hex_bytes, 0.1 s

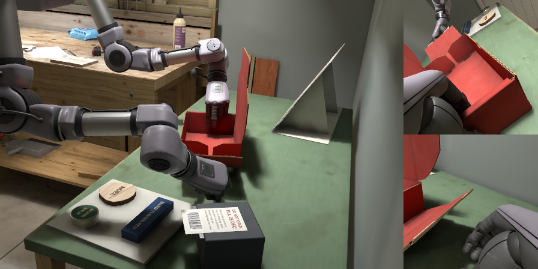R 43 488 816, 1 87 50, 99 -6 8, 20, tips 15 30 124, 22 64 126, 5 64 126, -11 40 66, -27 37 60. L 56 476 1207, 2 100 -6, 3 6 100, 3, tips 14 -32 124, 21 -50 124, 5 -50 124, -12 -44 55, -28 -40 52. Base. Camera 515, 2 39 92, 100 -5 0

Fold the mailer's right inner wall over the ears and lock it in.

8638138547FE7FC820A8F8007D580080782A80080082A800800800800800800800800800800800800800FFF800800800800800800800800800800800800800800800800800800
